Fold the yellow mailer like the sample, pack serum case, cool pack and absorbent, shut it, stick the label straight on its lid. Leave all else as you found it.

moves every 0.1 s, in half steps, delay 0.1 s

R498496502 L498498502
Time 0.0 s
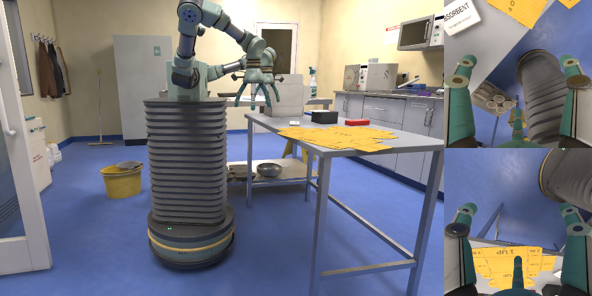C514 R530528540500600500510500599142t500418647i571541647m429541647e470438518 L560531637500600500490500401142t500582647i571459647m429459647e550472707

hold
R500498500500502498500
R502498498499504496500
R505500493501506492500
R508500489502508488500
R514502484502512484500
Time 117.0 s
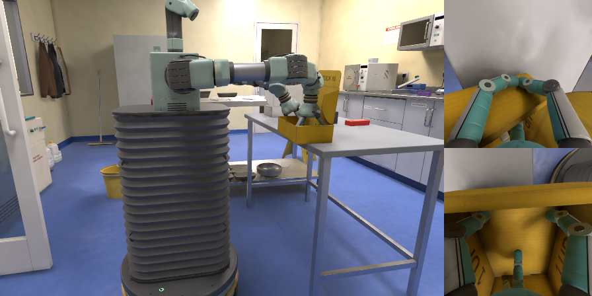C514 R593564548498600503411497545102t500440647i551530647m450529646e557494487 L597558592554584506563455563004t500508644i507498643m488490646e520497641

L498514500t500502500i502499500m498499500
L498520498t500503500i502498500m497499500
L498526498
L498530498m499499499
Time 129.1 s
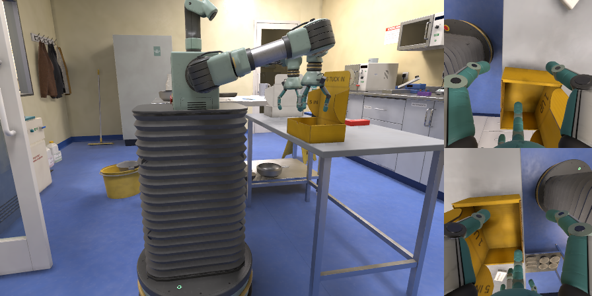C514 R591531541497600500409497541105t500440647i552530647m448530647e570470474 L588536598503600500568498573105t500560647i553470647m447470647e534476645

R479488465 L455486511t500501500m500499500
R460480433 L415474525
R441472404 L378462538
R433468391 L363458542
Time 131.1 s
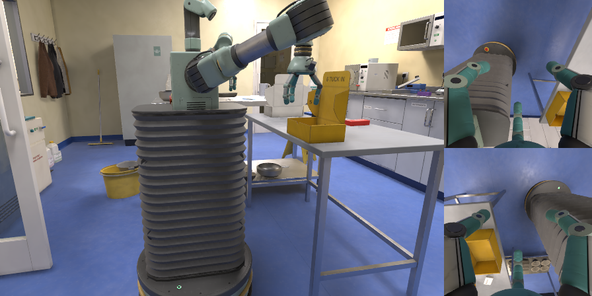C514 R566520498496600500409497541105t500440647i552530647m448530647e551466430 L504513626504600500568497573105t500561647i553470647m448469647e466480680

hold
hold
hold
hold
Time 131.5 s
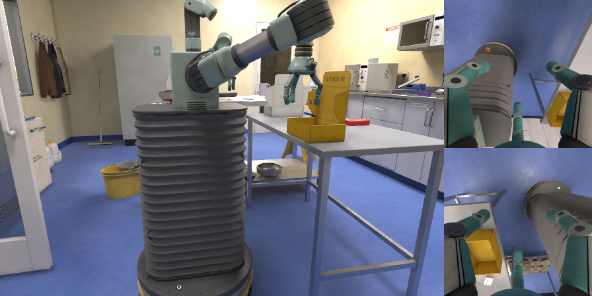C514 R567520498496600499409497541105t500440647i552530647m448530647e551466430 L503513626503600500568498573105t500561647i553470647m448469647e466480680

R498496498 L496496499
R495496497 L496494501
hold
hold
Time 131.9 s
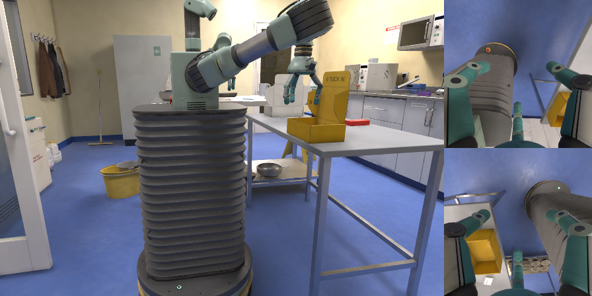C514 R566520498496600499409497541105t500440647i552530647m448530647e551466430 L503512626503600500568498573105t500561647i553470647m448469647e465480680

hold
hold
hold
B500502496
B501506488
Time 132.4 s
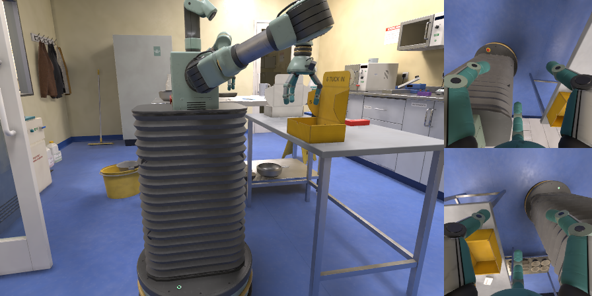C514 R566520498496600499409497541105t500440647i552530647m448530647e550466430 L503512626503600500568498573105t500561647i553470647m448469647e465480680

B502511478
B503516468
B503520458
B505524449
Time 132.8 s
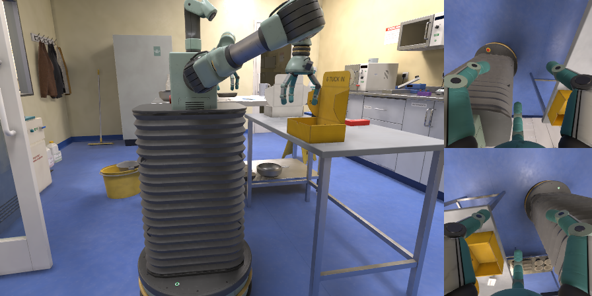C514 R564520495496600500412497547105t500440647i552530647m448530647e545466429 L509512628503600500573498568105t500561647i553470647m448469647e473480683

B506528441
B507532434
B507535428
B508537422
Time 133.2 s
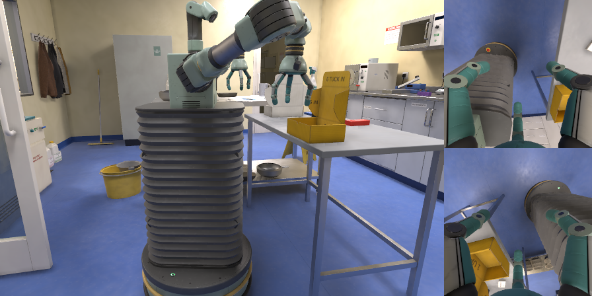C514 R556520491496600501421497561105t500440647i552530647m448530647e528466429 L525512631503600500583498555105t500561647i553470647m448469647e497480691

B509539418
B509540414
B510541412
B510542411
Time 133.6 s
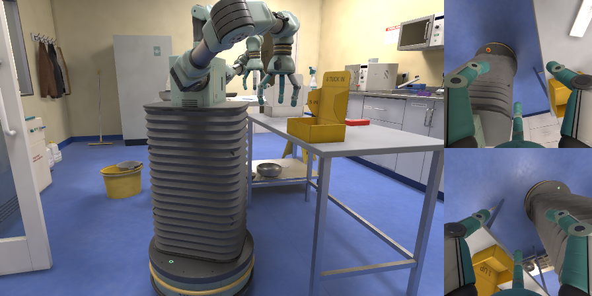C514 R545520487497600501437497578105t500440647i552530647m448530647e504466433 L546512631503600499594498535105t500561647i553470647m448469647e532480695

B510542412
B509541414
B509540416
B508539420
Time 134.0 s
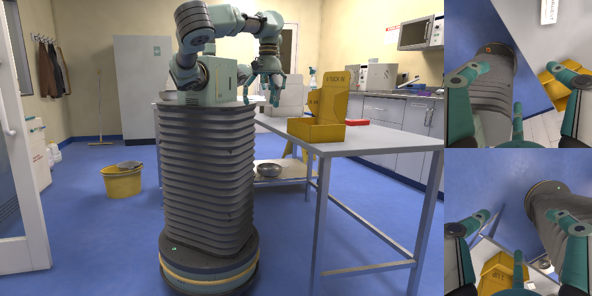C514 R533520486497600502458497591105t500440647i552530647m448530647e479466443 L569512625502600498599498511105t500561647i553470647m448469647e571480691

B508536424
B507533431
B506529438
B505526446
